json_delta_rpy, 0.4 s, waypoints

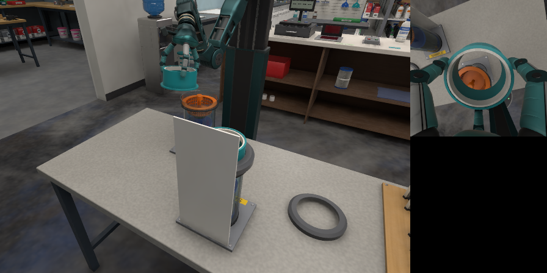R 560 -30 347, 32 -2 -95, -73 -64 -24, 117, tips 0 -67 153, 58 33 153, -58 33 153. Base. Camera 1288 442 620, -75 -38 -54, -46 89 1

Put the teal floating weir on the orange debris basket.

{"arm": {"position": {"x": 2.0, "y": -1.7, "z": -0.9}, "rotation": {"roll": 0.1, "pitch": 0.1, "yaw": 0.0}, "grip": 0.69, "thumb": {"thumb_x": 0.0, "thumb_y": 22.8, "thumb_z": 0.0}, "index": {"index_x": -30.7, "index_y": -18.2, "index_z": -2.1}, "middle": {"middle_x": 30.6, "middle_y": -18.2, "middle_z": -2.0}}, "base": {"forward": -60.1, "left": -2.7, "turn_left": 5.3}}
